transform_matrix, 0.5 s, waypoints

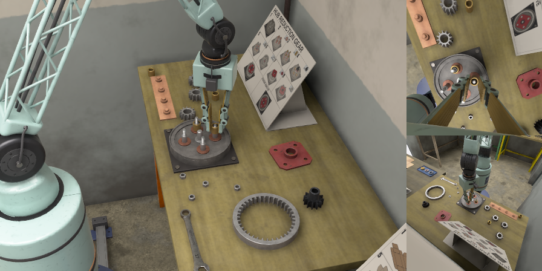R 204 -576 890, 0 0 -100, -42 -91 0, 26. Camera -1043 -289 1938, 74 -15 -65, -21 -98 -1
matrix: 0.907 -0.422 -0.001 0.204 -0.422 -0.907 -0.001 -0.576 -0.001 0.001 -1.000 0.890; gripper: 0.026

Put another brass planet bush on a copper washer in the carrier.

matrix: 0.907 -0.422 -0.001 0.204 -0.422 -0.907 -0.001 -0.576 0.000 0.002 -1.000 0.878; gripper: 0.023
